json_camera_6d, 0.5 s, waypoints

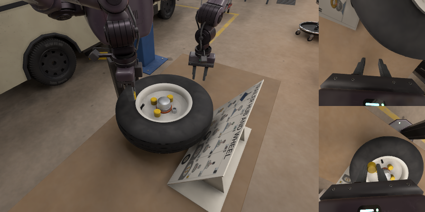R -94 -40 600, 3 71 71, -3 -70 71, 26. L 192 -141 862, 3 71 70, -97 -14 19, 38. Base. Camera 664, -4 -71 -71
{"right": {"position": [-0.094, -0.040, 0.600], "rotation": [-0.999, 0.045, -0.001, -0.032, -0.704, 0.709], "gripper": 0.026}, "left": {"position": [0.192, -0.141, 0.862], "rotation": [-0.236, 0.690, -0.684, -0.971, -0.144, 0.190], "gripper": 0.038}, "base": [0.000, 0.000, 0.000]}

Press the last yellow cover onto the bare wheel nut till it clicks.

{"right": {"position": [0.034, -0.052, 0.637], "rotation": [-0.986, -0.095, 0.141, 0.166, -0.703, 0.691], "gripper": 0.015}, "left": {"position": [0.193, -0.141, 0.862], "rotation": [-0.236, 0.689, -0.685, -0.971, -0.145, 0.190], "gripper": 0.038}, "base": [0.000, 0.000, 0.000]}
